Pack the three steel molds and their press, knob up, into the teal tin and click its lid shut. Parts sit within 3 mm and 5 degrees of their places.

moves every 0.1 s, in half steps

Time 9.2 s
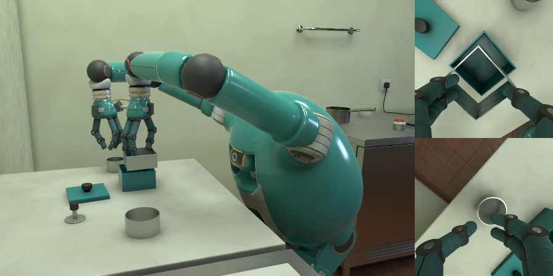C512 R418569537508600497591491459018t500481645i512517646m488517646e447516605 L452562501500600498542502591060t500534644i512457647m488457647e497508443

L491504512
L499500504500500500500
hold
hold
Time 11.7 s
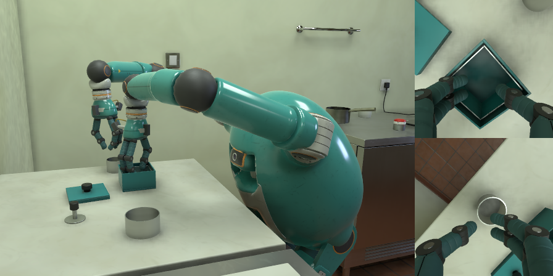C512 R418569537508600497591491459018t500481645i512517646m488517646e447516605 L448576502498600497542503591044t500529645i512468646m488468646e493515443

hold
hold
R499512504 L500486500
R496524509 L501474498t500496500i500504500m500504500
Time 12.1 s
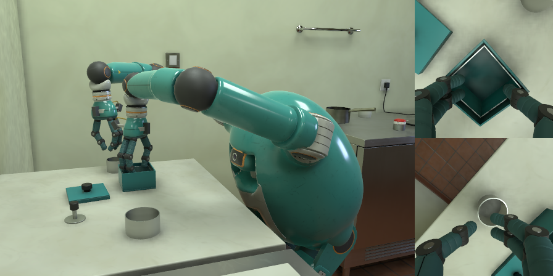C512 R418571538508600497591491459018t500481645i512517646m488517646e447517605 L448574502498600497542503591054t500536645i512465647m488465647e493515443

R496536509 L502470494t500488500i500512500m500512500
R498542506497500501500t500504500i500497500m500497500 L506470485t500488500i500512500m500512500
R499536502t500505500i500496500m500496500 L512476459t500488500i500513500m500513500e523482468
R500526500500500500500t500505500i500496500m500496500e499504502 L518486436t500496499i500503499m500503499
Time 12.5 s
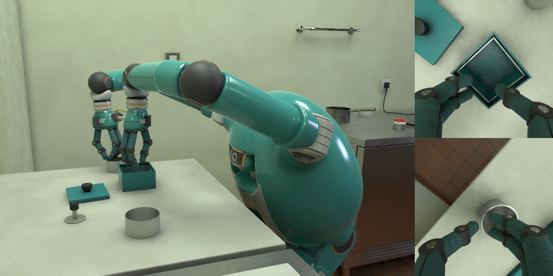C512 R418579539508600496591491459012t500485645i512514646m488514646e447520608 L450569496498600497542503591027t500523646i512478647m488479647e497511440

R500514500t500505500i500496500m500496500e501496498 L526492418497500501500t500488496i500510497m500510497
Rt500505500i500496500m500496500 L529496408495498502500t500498499i500502499m500502499
R500500500t500505500i500496500m500496500 L531496405495500502500t500491497i500508498m500508498
Rt500505500i500495500m500495500 L531498405496500500500t500502502i500500501m500500501
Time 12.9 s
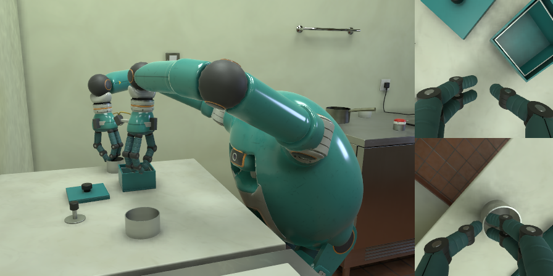C512 R418580539508600496591491459003t500490646i512510647m488511647e447519607 L457568475496600495541506591014t500516643i512484645m488484645e507510424

Rt500501500i500495500m500498500 L529500404494500500500t500497500i500502500m500502500
Rt500505498i500497499m500497499 L529500404494500500500t500503503i500498502m500498502e558502445
R500492500t500515492i500490495m500490495 L530500407496500500500t500497500i500503500m500502500e563502448
R500482500t500524486i500484491m500483491 L530502407495500502500t500503501i500499501m500498501e565508450
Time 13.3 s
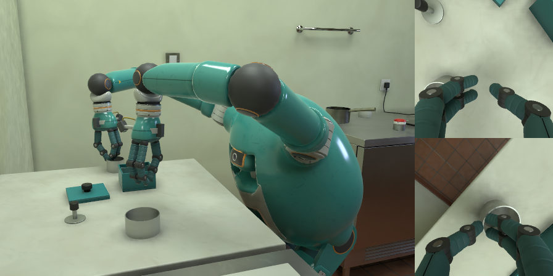C512 R418579539508600496591491459000t500492645i512508646m488509646e447519607 L464568454496600492541509591014t500516645i512484646m488484646e521511411

R500462500t500525485i500482490m500480490 L529504410e560512457
R500442500i500481490 L525504420496500500500e552512465
R504432495 L517508445m500499500e539506477
R509434488499500497500 L511510468e522506487
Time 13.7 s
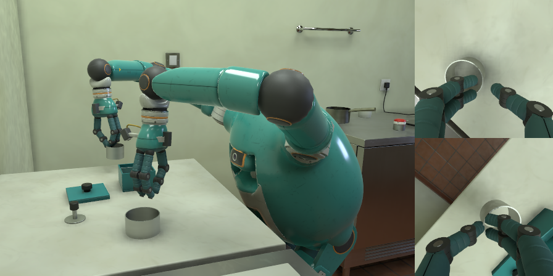C512 R418566538508600496591491459000t500493645i512508646m488509646e448515606 L469569439495599489541512590019t500519645i512483647m488482646e533514403

R519452473 L504504484
R532472457499500497500
R546488438499500497500
R554496427500500496500
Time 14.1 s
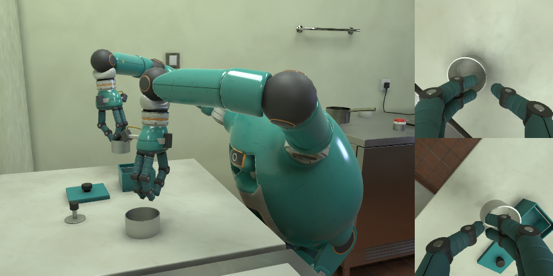C512 R426561527510599495590489459000t500493645i512508646m488509646e447512600 L469570438495599489541512590019t500519645i512483647m488482646e534514402

R557500419500500496500
R557500419497500497500
R554504427497500497500e496486445
R546510437499500497500
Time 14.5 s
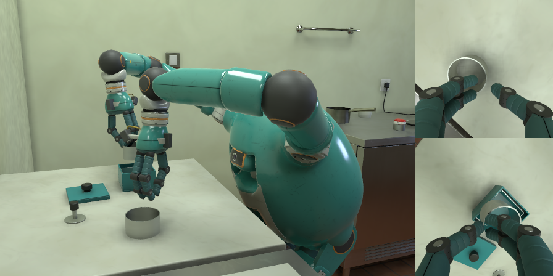C512 R439561510512599494590486459000t500493645i512508646m488509646e446510588 L469569438495599489541512590019t500519645i512483647m488482646e534514402

R529518458
R514522480
R504514495
hold
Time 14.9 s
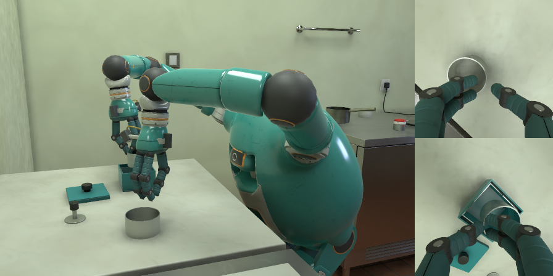C512 R442565506513599494590486459000t500493645i512508646m488509646e445510583 L469570438495599489541512590019t500519645i512483647m488482646e534514402

L500500500
hold
R498502499
R496512499
R494524498
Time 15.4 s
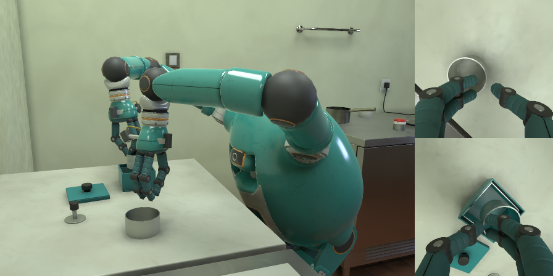C512 R441567506513599494590486459000t500493645i512508646m488509646e445511583 L469570438495599489541512590019t500519645i512483647m488482646e534514402

R496536500
R497542501
R500542500
R501538498
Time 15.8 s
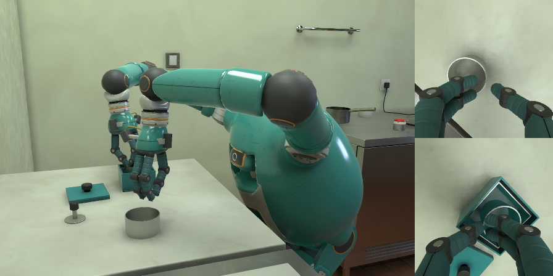C512 R441576506513599494590486459000t500493645i512508646m488509646e443514583 L469570438495599489541512590019t500519645i512483647m488482646e534514402

R503528499
R503516499t500518491i500486493m500485493
R500506500t500506497i500495498m500495498
R500500500t500499500i500501500m500501500
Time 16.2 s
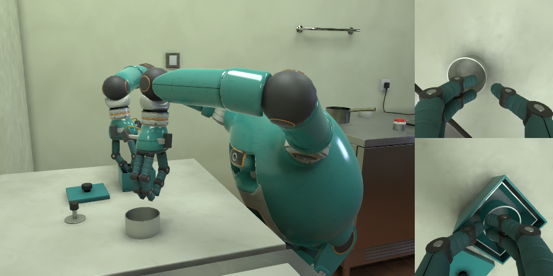C512 R441579506513599494590486459000t500492645i512509646m488509646e443516583 L469570438495599489541512590019t500519645i512483647m488482646e534514402

R500496500t500498500i500502500m500502500
R500494500t500497500i500503500m500503500
R500494500
R500494500
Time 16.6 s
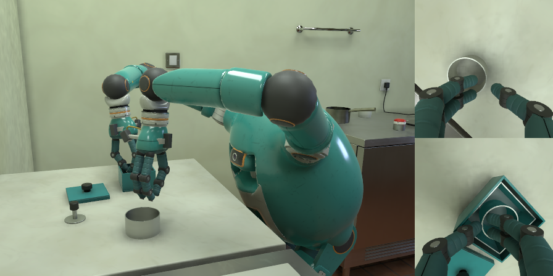C512 R441578506513599494590486459006t500489645i512512646m488512646e443516583 L469570438495599489541512590019t500519645i512483647m488482646e534514402

Rm500500499
Rt500499500m500499500
Rt500498500m500500501
Ri500501500
R500498500m500501500 L500502500
R500490500t500499500 L500508500
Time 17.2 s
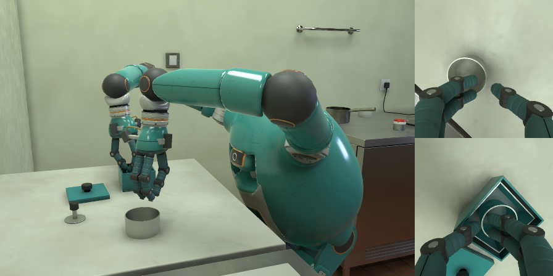C512 R441577506513599494590486459009t500487645i512513646m488513647e443516583 L469570438495599489541512590019t500519645i512483647m488482646e534514402

R500476500 L501518498
R498458499 L501530498
R494444500 L500536500t500497500i500504500m500504500
R482444497501500503500 L500530500t500496500i500505500
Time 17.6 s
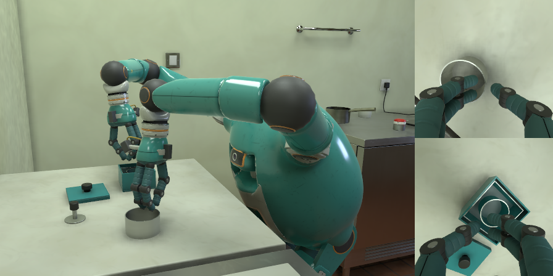C512 R440567506512599494590486459010t500486645i512513646m488513646e444513583 L469576438495599489541512590016t500517645i512485647m488484646e533516402

R467452496502500505500 L500520500t500496500i500505500m500505500
R451464494504500506500e507484477 L500512500t500496500i500505500m500505500
R435476492503500508500e503490469 Lt500496500i500505500m500505500
R422488491505500510500 Lt500496500i500505500m500505500
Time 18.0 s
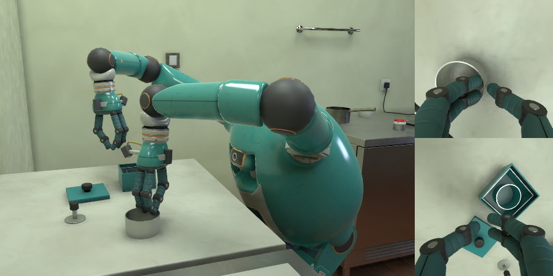C512 R428560504507600496591492459010t500486645i512513646m488513646e445510578 L469578438495599489541512590005t500512645i512490647m488490647e533517401

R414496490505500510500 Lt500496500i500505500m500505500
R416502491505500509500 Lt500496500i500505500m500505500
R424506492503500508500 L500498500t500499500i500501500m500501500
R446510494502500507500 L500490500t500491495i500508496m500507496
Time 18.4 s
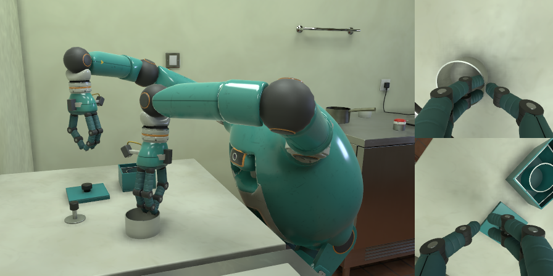C512 R410560502502600499591498459010t500486645i512513646m488513646e445512568 L469578438496599489541512590001t500511646i512493647m488492647e533517401

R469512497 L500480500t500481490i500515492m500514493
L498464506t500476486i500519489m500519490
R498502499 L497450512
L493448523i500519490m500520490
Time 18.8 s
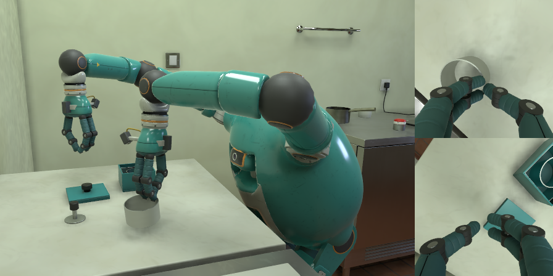C512 R407562502500600500591500459010t500486645i512513646m488513646e445514566 L469569440495599489541512590000t500504642i512497645m488496645e533515402

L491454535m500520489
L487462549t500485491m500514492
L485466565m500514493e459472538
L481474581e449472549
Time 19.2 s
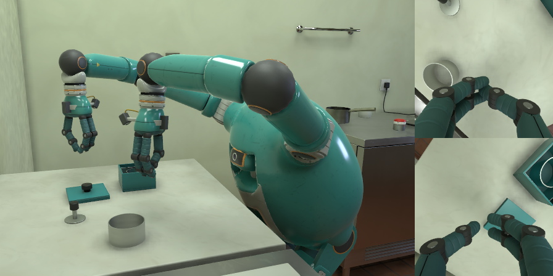C512 R407562502500600500591500459010t500486645i512513646m488513646e445514566 L466561452495599489541512590000t500502641i512499644m488499644e526510408

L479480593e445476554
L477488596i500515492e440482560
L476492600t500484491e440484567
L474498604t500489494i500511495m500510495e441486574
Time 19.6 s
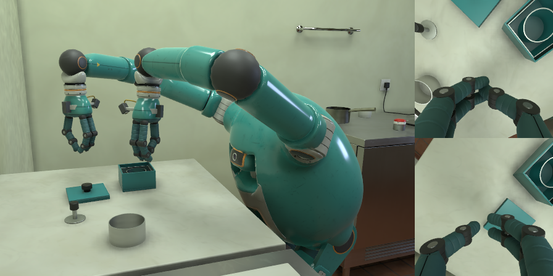C512 R408562502500600500591500459010t500486645i512513646m488513646e445514566 L460559474495599488541512590000t500501641i512499644m488499644e513506422

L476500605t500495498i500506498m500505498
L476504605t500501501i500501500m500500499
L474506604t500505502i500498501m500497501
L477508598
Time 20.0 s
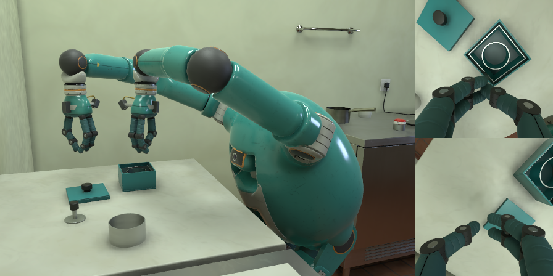C512 R407562502500600500591500459010t500486645i512513646m488513646e445514566 L454559497495599488541513590000t500505643i512497646m488496645e500504440

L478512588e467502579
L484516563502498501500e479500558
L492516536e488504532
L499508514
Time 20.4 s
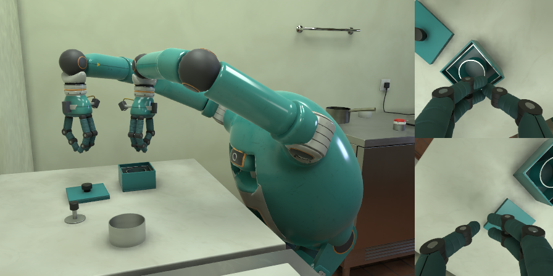C512 R408562502500600499591500459010t500486645i512513646m488513646e445514566 L451562509495599489540512591000t500506643i512497646m488495646e495505453

L499504504
Li500501500
L500500500t500500501m500501500
L501498498
L501496486t500502501i500497500m500498500
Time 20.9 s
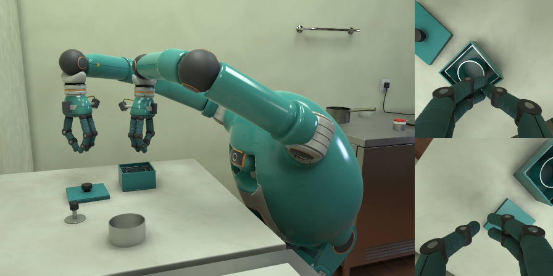C512 R407562502500600499591500459010t500486645i512513646m488513646e445514566 L451562509495599489540512591000t500506644i512497646m488496646e495505453

L503492469t500508501i500491500m500491500
L507492443t500512501i500487500m500488500
L511494418i500488501m500489501
L513496402
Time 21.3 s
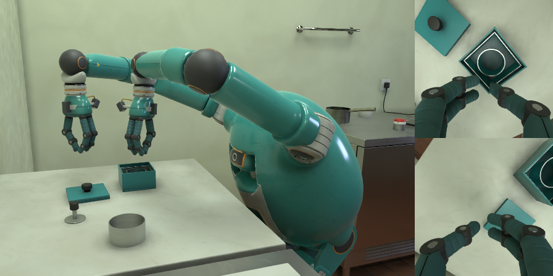C512 R407562502500600499591500459010t500486645i512513646m488513646e445514566 L453561494495599489540512591016t500517645i512485646m488485646e499505442

L516496394
L514498394e547502424
L513500396498502499500
L513500396
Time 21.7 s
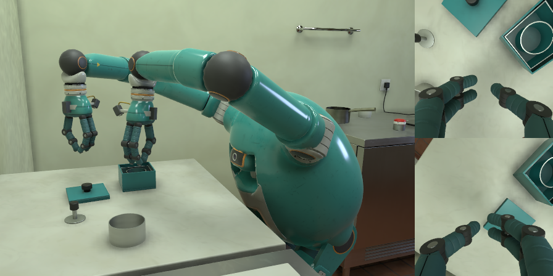C512 R408562502500600499591500459010t500486645i512513646m488513646e445514566 L457561471495599489541512590019t500518645i512483647m488483647e509506425

L514502394
L514502394
L513504396e557512447
L514508398e554512455
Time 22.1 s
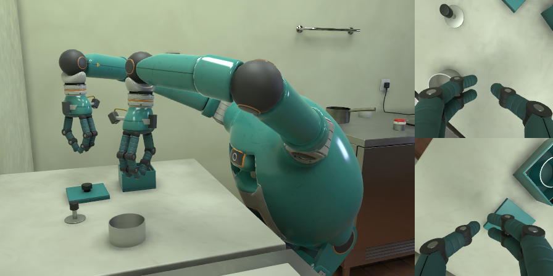C512 R408562502500600499591500459010t500486645i512513646m488513646e445514566 L460561447495599489541512590019t500518645i512483647m488483647e522510411

L512514404e550516460
L511522418
L508528435
L505528459
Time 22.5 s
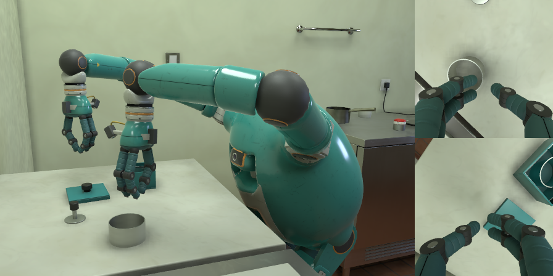C512 R408562502500600499591500459010t500486645i512513646m488513646e445514566 L463567431496599490541511591019t500518645i512483647m488483647e531514404

L501524481
L500516494
hold
hold
hold
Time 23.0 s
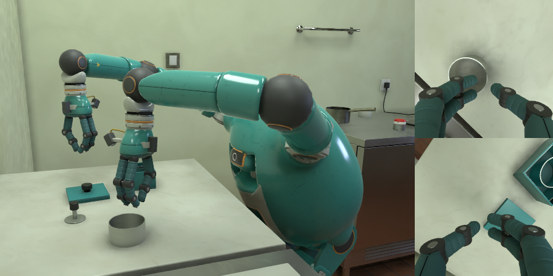C512 R408562502500600499591500459010t500486645i512513646m488513646e445514566 L463569429496599489541511590019t500518645i512483647m488483647e532516402

L499508502
L499518502497500501500
L502530501
L502536501t500496500i500505500m500504500
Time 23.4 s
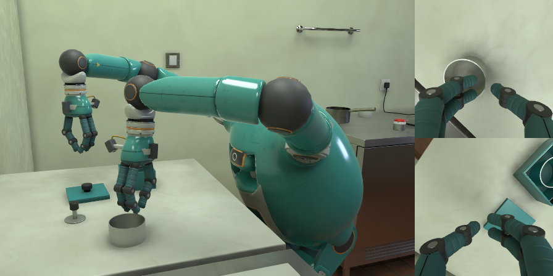C512 R407562502500600499591500459010t500486645i512513646m488513646e445514566 L463574429495599488541513590019t500518645i512483647m488483647e532517402

L500530500t500495500i500506500m500505500
L500520500m500505500
L500512500t500495500i500506500m500505500
L500504500t500495500i500506500m500505500
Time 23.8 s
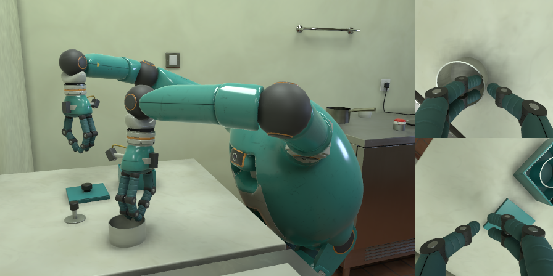C512 R408562502500600499591500459010t500486645i512513646m488513646e445514566 L463578429495599488541513590006t500512645i512489647m488489647e532519401

Lt500495500i500506500m500505500
Lt500495500i500506500m500506500
Lt500499500i500502499m500501500
L500498500t500490495i500509495m500507496
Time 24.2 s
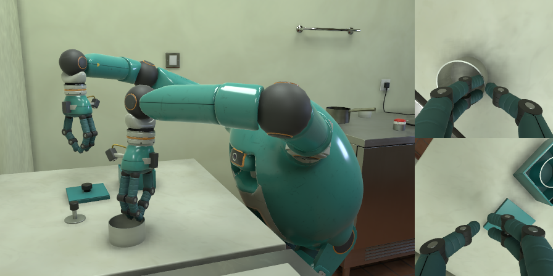C512 R408562502500600499591500459010t500486645i512513646m488513646e445514566 L463578430495599488541513590001t500510646i512493647m488492647e532519401

L500492500t500481489i500515491m500514492
L500482500t500475484i500520489m500519489
L500466504t500482490i500514493m500515493
L497452512t500485492i500512494m500514494e498478510
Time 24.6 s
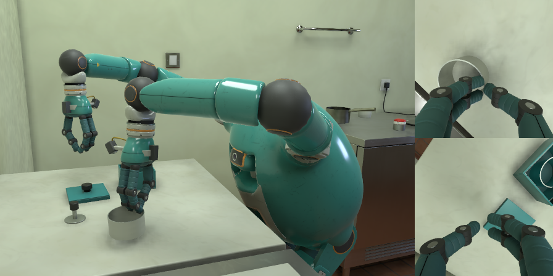C512 R407562502500600499591500459010t500486645i512513646m488513646e445514566 L463573430495599488541513590000t500508644i512494646m488492646e532518402

L496450522t500483490i500514493m500516492e492476514
L496454533t500480489i500516492m500518491e487478516
L494460547t500478487i500518491m500520490e479478522
L491464561
